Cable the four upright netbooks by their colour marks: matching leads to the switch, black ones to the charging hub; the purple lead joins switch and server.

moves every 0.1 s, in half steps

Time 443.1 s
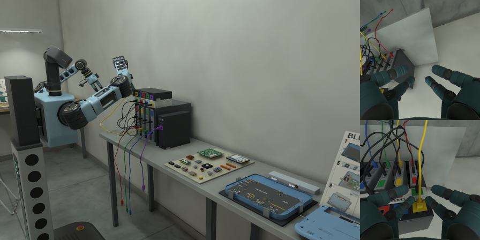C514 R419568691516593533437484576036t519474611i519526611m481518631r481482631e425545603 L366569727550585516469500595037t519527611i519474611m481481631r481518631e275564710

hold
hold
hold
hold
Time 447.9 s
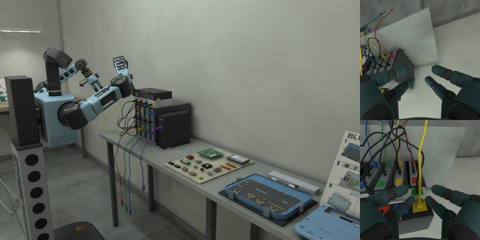C514 R419568691516593533437484576036t519474611i519526611m481519631r481482631e425545603 L366569727550585516469500595037t519527611i519474611m481481631r481518631e275564710

hold
hold
hold
hold
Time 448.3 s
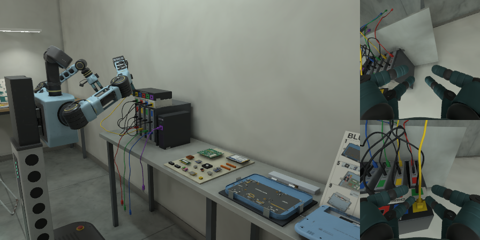C514 R419568691516593533437484576036t519474611i519526611m481519631r481482631e425545603 L366569727550585516469500595037t519527611i519474611m481481631r481518631e275564710

hold
hold
hold
hold
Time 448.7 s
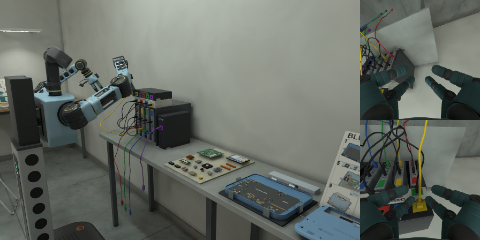C514 R419568691516593533437484576036t519474611i519526611m481519631r481482631e425545603 L366569727550585516469500595037t519527611i519474611m481481631r481518631e275564710

hold
hold
hold
R491474489
R485452479
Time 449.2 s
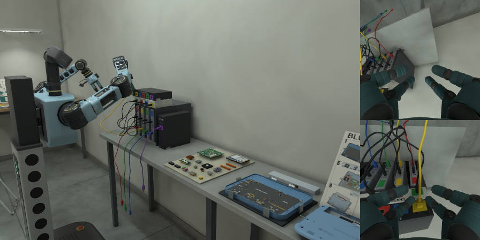C514 R419567691516593533437484576036t519474611i519526611m481519631r481482631e425544603 L366569727550585516469500595037t519527611i519474611m481481631r481518631e275564710

R492440449502496496500
R511446417506492494500
R539470386507490491500e574496402
R561494368505490492500e583512382
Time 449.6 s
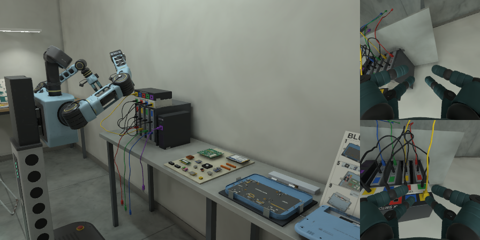C514 R420559680518591536434484573036t519474611i519526611m481519631r481482631e431541594 L365569727550585516469500595037t519527611i519474611m481481631r481518631e275564710

R573512361504492491500e581526370
R576520359502490492500e570538365
R579522359501490490500e557542361
R581524358501490490500e542546356
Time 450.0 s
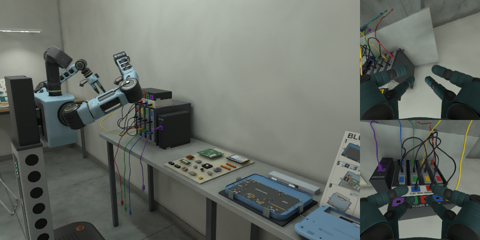C514 R433561657521589540429486569036t519474611i519526611m481519631r481482631e444547571 L366569727550585516469500595037t519527611i519474611m481481631r481518631e275564710

R581520358501490490500
R581520358500488488500
R580516357500486488500
R580516357497486488500
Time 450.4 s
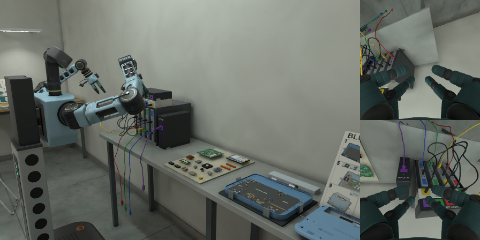C514 R446564634524587543424489564036t519474611i519526611m481518631r481482631e447555546 L366569727550585516469500595037t519527611i519474611m481481631r481518631e275564710

R577516356497486488500
R575516357497486488500
R573518361497486488500
R570518367496488489500
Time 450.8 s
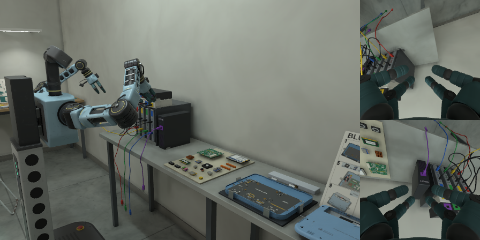C514 R459566611526585545418495557036t519474611i519526611m481518631r481482631e440563524 L366569727550585516469500595037t519527611i519474611m481481631r481518631e275564710

R559516385497492490500
R546510409496494493500
R527506444
hold
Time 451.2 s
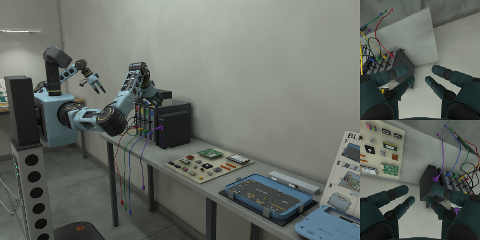C514 R468569595528585545415499553036t519474611i519526611m481518631r481482631e432567512 L366568726550585516469500595037t519527611i519474611m481481631r481518631e275564710

hold
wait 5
R498500501
hold
hold
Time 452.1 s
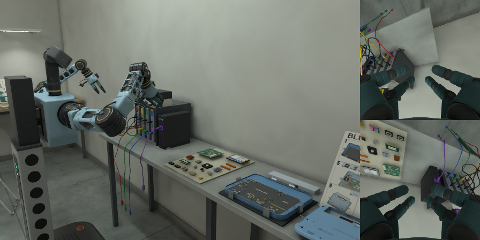C514 R468569594528585545415500553036t519474611i519526611m481518631r481482631e431567511 L366569727550585516469500595037t519527611i519474611m481481631r481518631e275564710

hold
hold
R499508498e499508498 L499508498e500510500
R499522498e499522498 L499524498e500526500
R499542498e498540497 L497542499e499542498
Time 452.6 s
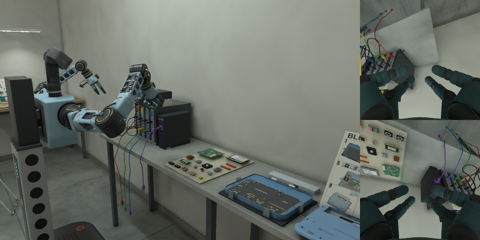C514 R468571594528585545415500553036t519474611i519526611m481518631r481482631e431568511 L366571726550585516469500595037t519527611i519474611m481481631r481518631e275565710

R497558499e495552496 L497558499e497556499
R497566499e495558496 L497566499e497562499
R497562499e498560497 L499564498e497562499
R499558498e500560500 L499560498e500558500
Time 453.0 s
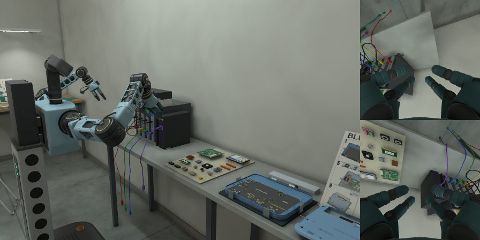C514 R468582594528585545415500553036t519474611i519526611m481518631r481482631e431577510 L366582727550585516469500595037t519527611i519474611m481481631r481518631e274575710

R499552498e501558502 L499552498e501556502
R499542498e506554506 L499542498e504550502
R497526499e506536506
hold
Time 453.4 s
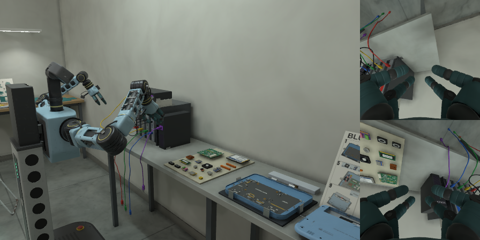C514 R468588594528585545415500553036t519474611i519526611m481518631r481482631e431586511 L366588726550585516469500595037t519527611i519474611m481481631r481518631e275583710

R499502498 L497502499
R499500498
hold
hold
R494526490495498499500
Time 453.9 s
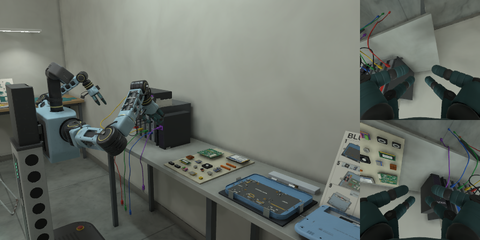C514 R468589594528585545415500553036t519474611i519526611m481518631r481482631e431587511 L366588727550585516469500595037t519527611i519474611m481481631r481518631e275584710

R491552477488496496500
R490586457480494493500
R494606439474492492500
R494622424470490492500
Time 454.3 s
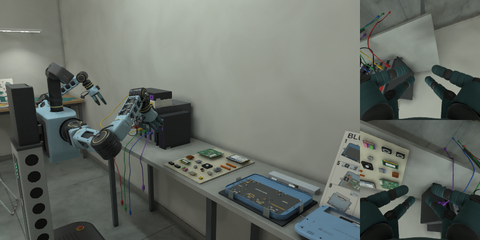C514 R468601588530588537414508550036t519474611i519526611m481518631r481482631e426589506 L366588727550585516469500595037t519527611i519474611m481481631r481518631e275584710

R495628417470488492500
R492632416468488493500
R490634417468486493500e429506459
R486636422468486493500e437504468
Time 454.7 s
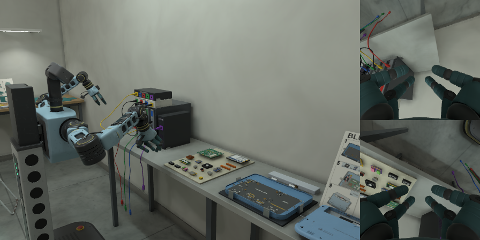C514 R467623574532592523411520542036t519474611i519526611m481518631r481482631e413590497 L366588727550585516469500595037t519527611i519474611m481481631r481518631e275584710

R484636426466484494500
R476640433466482497500
R471642440463478497500
R462644453463474497500
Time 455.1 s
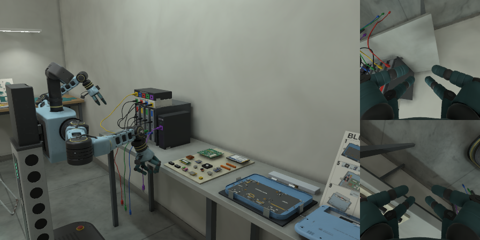C514 R464647562532594508408529527036t519474611i519526611m481518631r481482631e405589494 L366588727550585516469500595037t519527611i519474611m481481631r481518631e275584710

R454644467461470498500e528496511
R442642488460466499500e559508525
R432638508460462499500e587530541
R422630533460458499500
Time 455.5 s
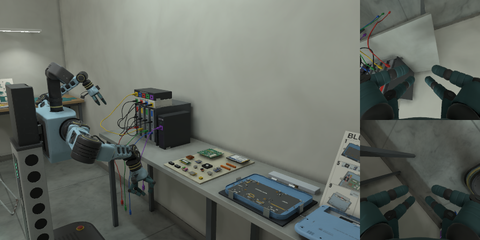C514 R455672559533594493406534502036t519474611i519526611m481518631r481482631e413590497 L366588727550585516469500595037t519527611i519474611m481481631r481518631e275584710

R414618551462454499500
R409606571467452499500
R408596583471450499500
R406584596474448499500
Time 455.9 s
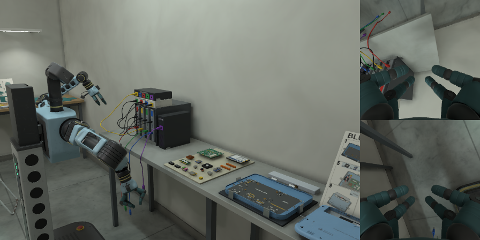C514 R441691569538591483410531470036t519474611i519526611m481518631r481482631e433602514 L366589727550585516469500595037t519527611i519474611m481481631r481518631e275584710

R404576604478446499500
R405570610483442499500
R406566615485440498500
R408562616488438496500
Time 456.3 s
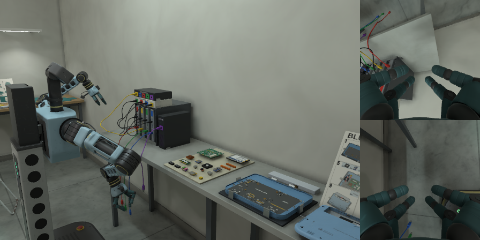C514 R426704587544588484426527439036t519474611i519526611m481518631r481482631e441621540 L366589727550585516469500595037t519527611i519474611m481481631r481518631e275584710

R409560617491436493500e478580653
R412558618494432490500
R417556618496430486500
R422552612498428485500
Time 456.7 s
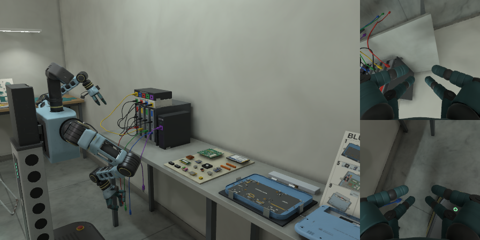C514 R412714607553585498456526414036t519474611i519526611m481518631r481482631e436634565 L366589727550585516469500595037t519527611i519474611m481481631r481518631e275584710

R429550603499426482500
R437546594501426478500
R446542586503428475500e441528565
R454538579505430474500e444534531
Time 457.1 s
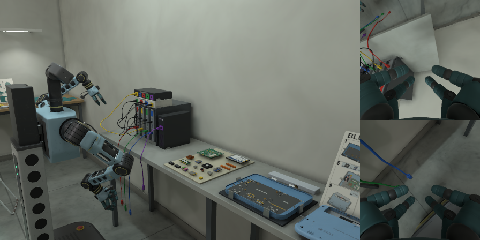C514 R401722624559578521498528404036t519474611i519526611m481518631r481482631e425640581 L365589727550585516469500595037t519527611i519474611m481481631r481518631e275584710

R463536571506430471500e448540503
R469532561505432469500e456540485
R475528555507432465500e460538475
R482524548508434463500e467534468
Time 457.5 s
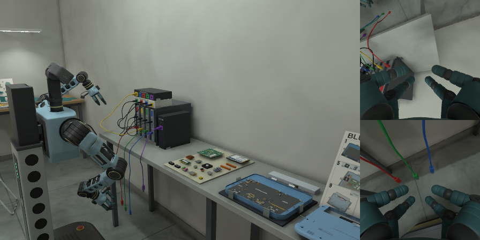C514 R395728636559566546540526412036t519474611i519526611m481518631r481482631e417647581 L365589727550585516469500595037t519527611i519474611m481481631r481518631e275584710

R488520542507434461500e472530465
R492516537507436456500e477526462
R496512533508438455500e482522462 L501498497
R502510527507442454500e487518466
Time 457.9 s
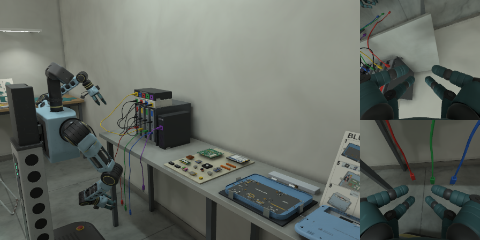C514 R393730645552550569574515434036t519474611i519526611m481518631r481482631e412651576 L366589727550585516469500595037t519527611i519474611m481481631r481518631e275584710

R505508525507448456500e491512473
R515504533505462469500e495504491
R525502541
R522500533
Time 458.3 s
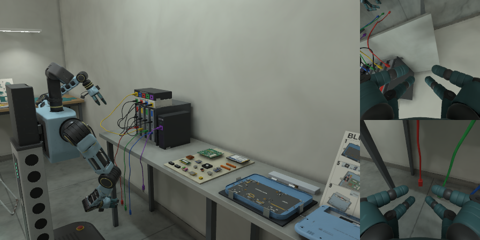C514 R394731651542538582589501454036t519474611i519526611m481518631r481482631e410653574 L366588727550585516469500595037t519527611i519474611m481481631r481518631e275584710

R514500520
R506500506500500500500
hold
R501498497
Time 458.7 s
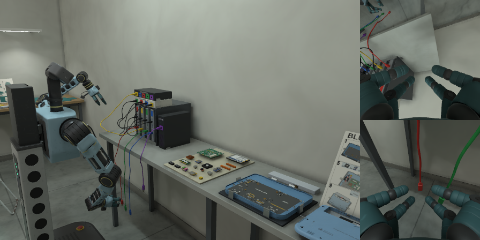C514 R396731653542538582589500455036t519474611i519526611m481518631r481482631e410652575 L366589727550585516469500595037t519527611i519474611m481481631r481518631e275584710

hold
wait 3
R511506522503500498500
R522512540505500497500
R526512552505500497500
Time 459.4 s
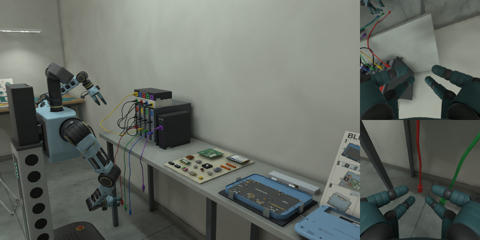C514 R397732656542536583589500455036t519474611i519526611m481518631r481482631e409653576 L366589727550585516469500595037t519527611i519474611m481481631r481518631e275584710

R527506549
R524502544
R521498539
R514498527
